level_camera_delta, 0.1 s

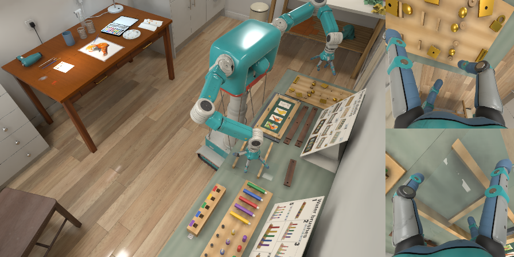R 262 1210 769, 0 100 1, 47 0 88, 120, tips 0 -66 123, 94 0 111, 0 67 123, -96 0 109. L 805 1086 1400, 0 100 0, -87 0 -49, 45, tips 0 29 123, 96 0 109, 0 -29 123, -96 0 108. Base. Camera 1246, -3 77 64, 100 4 0

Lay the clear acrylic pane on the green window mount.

R500500500500500500494t500504500i504500496m500495500r500500500 L500500500500500500501t500500500i501500499m500501500r500500500 B500500500
